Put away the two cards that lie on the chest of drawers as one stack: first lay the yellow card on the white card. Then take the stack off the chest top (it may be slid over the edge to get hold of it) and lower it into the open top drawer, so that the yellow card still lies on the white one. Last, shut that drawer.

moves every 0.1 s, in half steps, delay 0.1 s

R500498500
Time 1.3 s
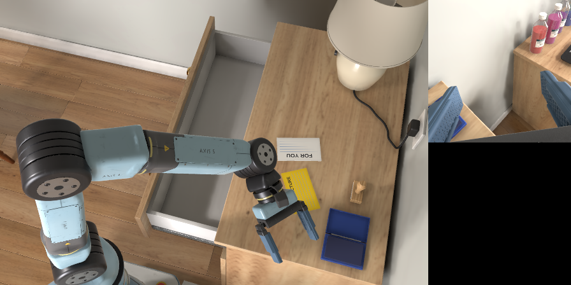C562 R540777327543550424416490446094e424690343

R504504523502504501500
R507514560504508500500
R511524594508512501500
R515526613511516500500
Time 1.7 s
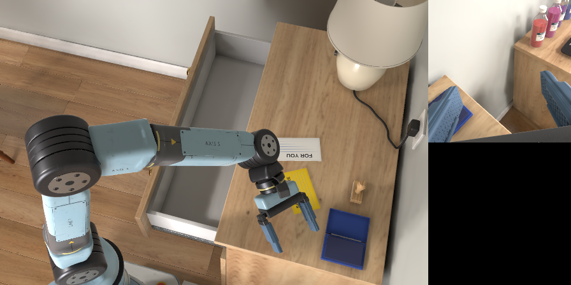C562 R541780339539552424413492451094e431691348

R518532622511518500500
R517534624511518500500
R518540622513518501500
R519548619511518498500
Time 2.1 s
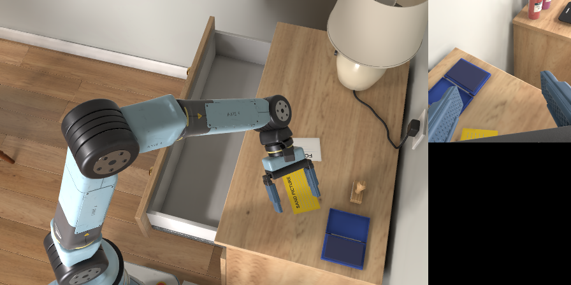C562 R544787362530558424408495461094e442696357

R522562605511518498500e576548559
R523576586511518498500e576552552
R524578556509516499500
R519572529507512498500
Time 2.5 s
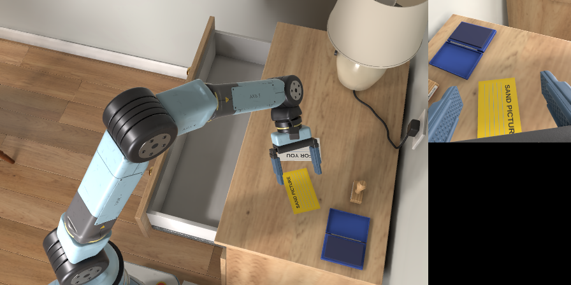C562 R549801383520563425404499473094e458706370

R512548507
R504520500
R501502498502500501500
hold
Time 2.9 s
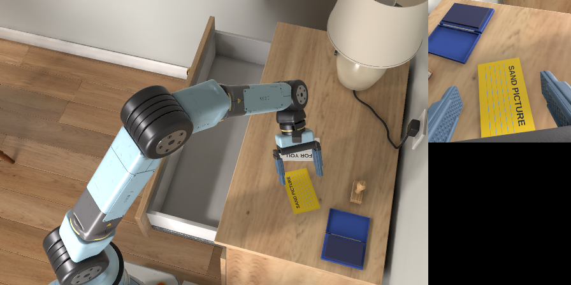C562 R551810386517565426403500477094e465712375

hold
R501510492
R505532481
R507544475
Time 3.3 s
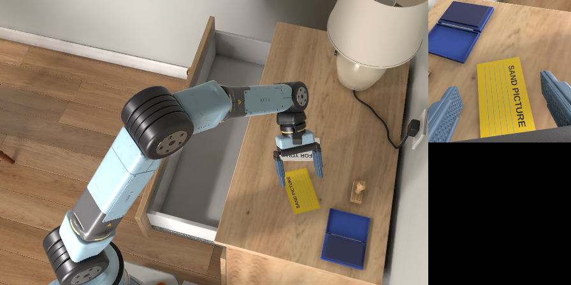C562 R551812384517565426403500477094e465712374

R506544479502500501500
R502534488
R502526494
R501514498
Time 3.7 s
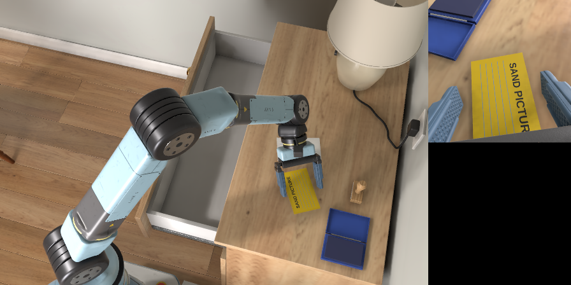C562 R553821381517566427403500477094e469714375

hold
R498502499
hold
R498502499500500500481
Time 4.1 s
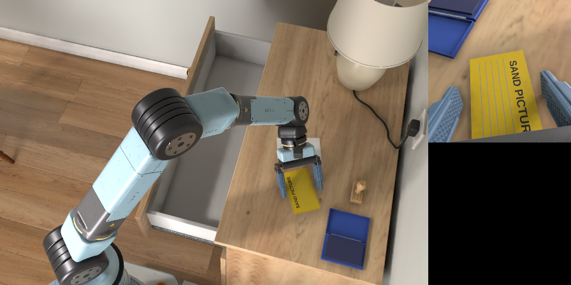C562 R553822381517566427403500477094e470715376

hold
hold
hold
hold
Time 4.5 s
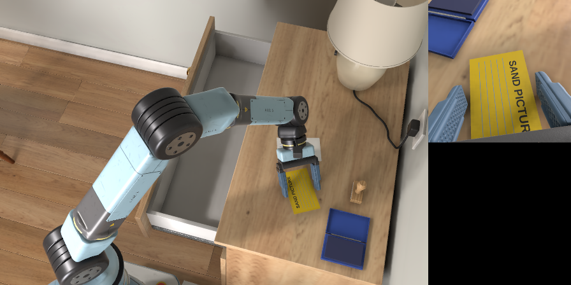C562 R553822381517565426403500477078e470715376

R501502498
hold
R502484501502490501500
R503458503502476501500
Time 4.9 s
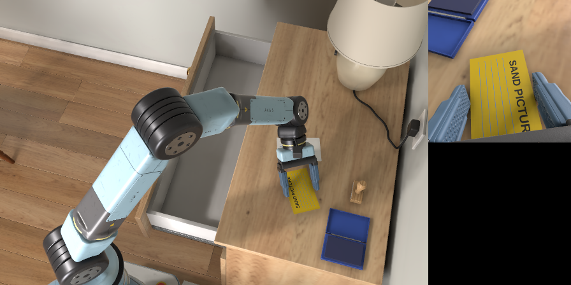C562 R553822381517566427403500477076e470715376

R503440516501460498500
R505446532500450500500
R506460547500444500500
R507472554501442498500
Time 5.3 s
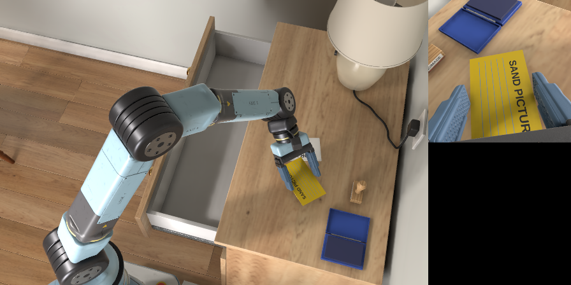C562 R554812386539566436414500448076e460708371

R505482560501442498500e465476478
R504490562500442500500
R504496562500442500500
R503500565502442501500
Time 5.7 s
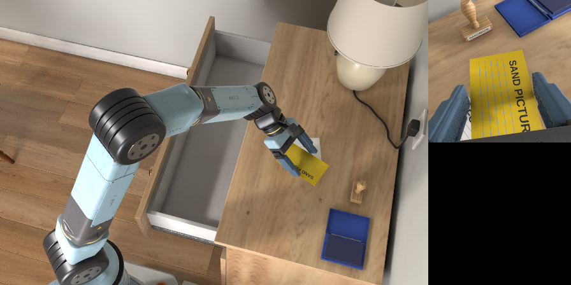C562 R555809399562566458444500417076e452702367

R504506563502442501500
R505514560501444498500
R505524549501450498500
R502536533502458501500
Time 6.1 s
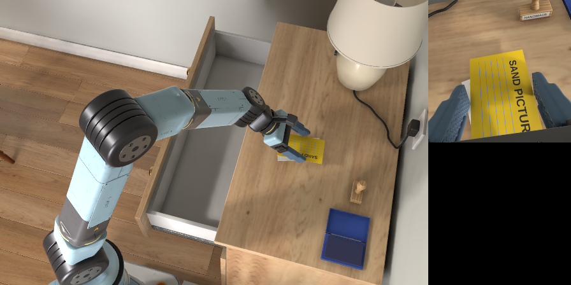C562 R556812412574565486482500402076e449700365

R500532517502474501500
hold
hold
hold
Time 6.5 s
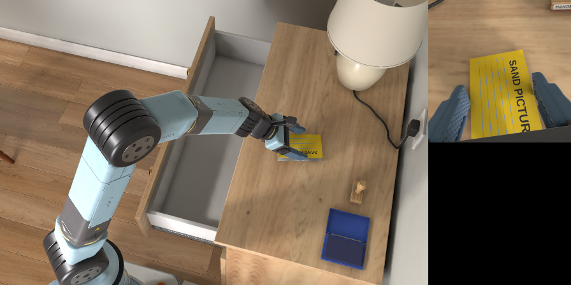C562 R556817416575566499498500400076e450701365

R501498498500498500500
hold
R501500498
R500514500
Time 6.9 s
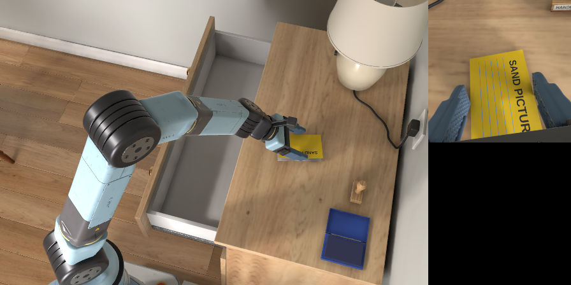C562 R556817416575566499499500400076e450701365

R500526500
R500522500
R501508498498500499518
hold
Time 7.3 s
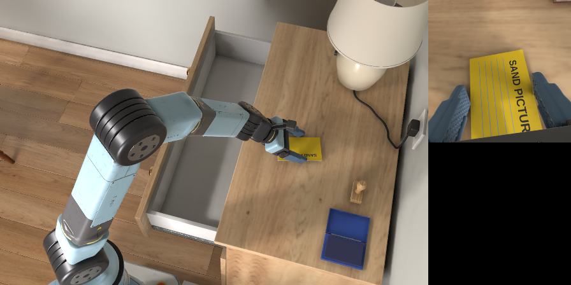C562 R556822416575566499499500400076e453702367

hold
hold
R500496500
hold
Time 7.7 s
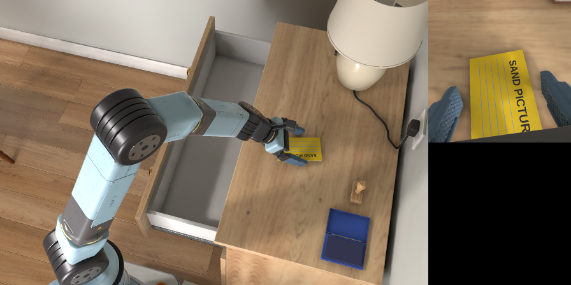C562 R556822416576565499499500400094e453703367

R500498500
R498504499
R498506499
R501504498
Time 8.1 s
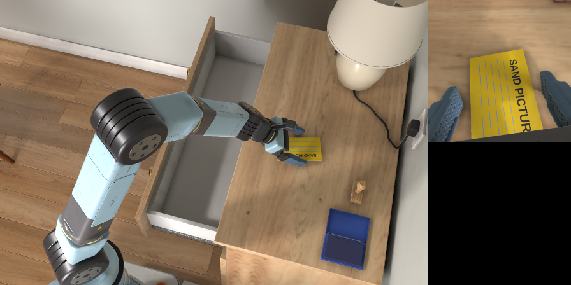C562 R556822416576565499499500400094e453703367

hold
hold
R501502498500500500479
hold
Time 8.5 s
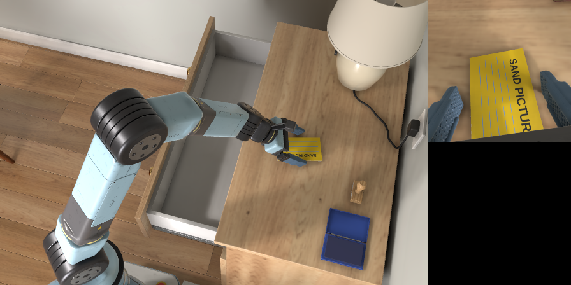C562 R556822416576565499499500400094e453703367

hold
hold
hold
hold
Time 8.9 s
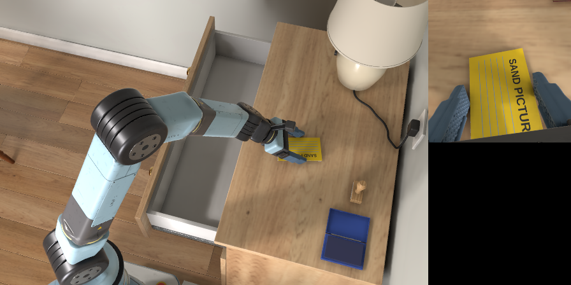C562 R556822416576565499499500400076e453703367

R500496500499498502500
R494468504502490501500
R484438513503480499500
R457432535504470501500
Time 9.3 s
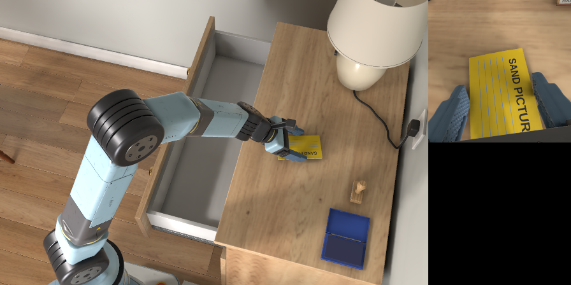C562 R555818417576565503504501400076e452702366

R434448556503462503500
R416464569501458503500e450478473
R408482572497458501500e461484479
R405492575497458501500
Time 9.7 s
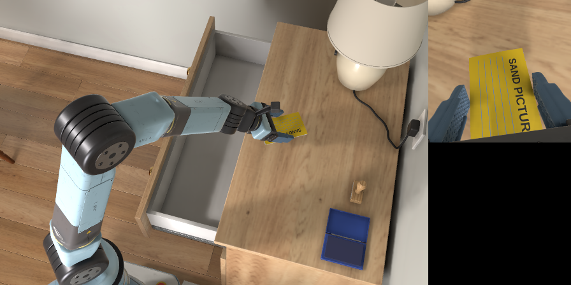C562 R538809431570566527534501406076e438695358

R403496576497456501500
R405496575496456499500
R407502576495456496500
R408512579496456494500
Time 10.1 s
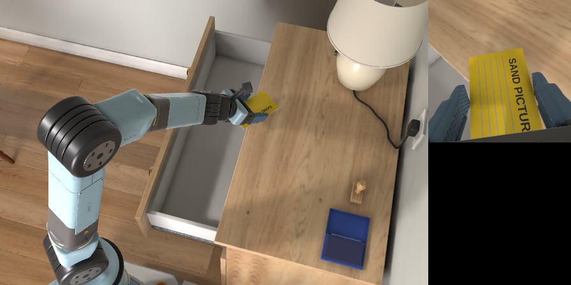C562 R517809447559567545562498422076e433693357

R413528576496456494500
R430556567499460497500
R447578555501466503500e621544501
R473590537504474506500e650562493
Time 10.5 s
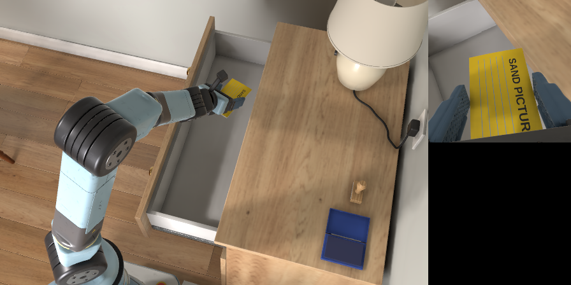C562 R502820462545567559582495443076e447698358

R491590522508482507500
R503600516509488505500
R508612514
R510616512e624604528
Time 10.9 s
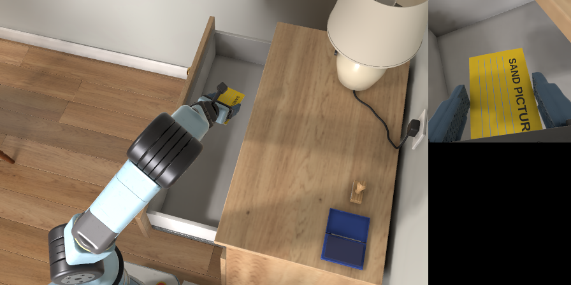C562 R501839465538566566587499451076e470710358

R508606512e622614510
R508588507e614616492
R505570504e594608482
R502552501e571586482
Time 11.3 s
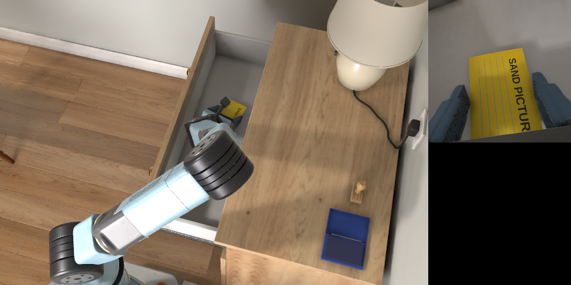C562 R503862468537565566587500451076e500739360

R500536500e546564485
R500520500e526536493
Re510514497
hold
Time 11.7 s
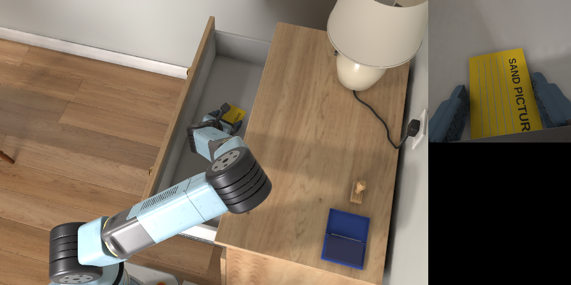C562 R503867468537565566587500451076e507748358

hold
R498500499499500502518
hold
hold
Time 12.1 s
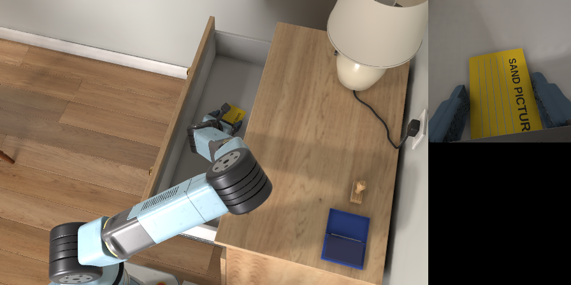C562 R503867468537565566587500451079e507747358

hold
R503500497
hold
R501492498500500500500
